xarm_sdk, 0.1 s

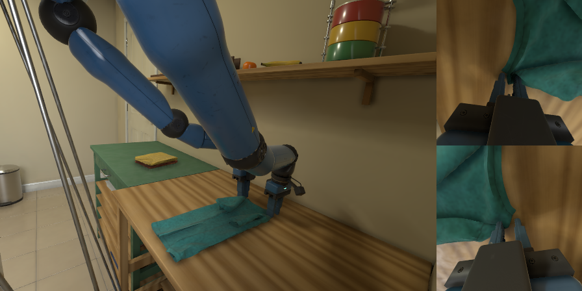R 639 -77 17, 0 7 -100, 100 -3 0, 24. L 645 81 19, -1 -7 -100, -100 4 1, 20. Base. Camera 6 -446 397, 65 73 -21, 75 -65 8
right.set_servo_cartesian([639.2, -77.1, 17.3, -180.0, -4.2, 88.1])
right.set_gripper_position(217)
left.set_servo_cartesian([644.8, 80.9, 18.6, 179.5, -3.8, -92.0])
left.set_gripper_position(180)
base.move(0.0, 0.0, 0.0)

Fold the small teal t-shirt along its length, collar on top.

right.set_servo_cartesian([645.3, -76.3, 17.9, -180.1, -4.2, 88.1])
right.set_gripper_position(324)
left.set_servo_cartesian([650.4, 80.8, 18.2, 179.6, -3.9, -91.5])
left.set_gripper_position(325)
base.move(-0.1, 0.0, 0.0)
